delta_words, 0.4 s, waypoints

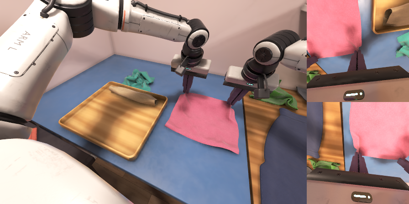R 317 342 385, 16 93 34, -91 0 42, 2. L 150 343 464, 13 95 28, -91 0 42, 2. Base. Head 32 42. Camera 397, 0 67 74, 100 0 0

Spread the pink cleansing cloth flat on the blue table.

R left 12 up 72 near 24 tipnear 1 open 1 L left 12 up 73 near 24 tipaway 0 open 1 B500500500 E501500
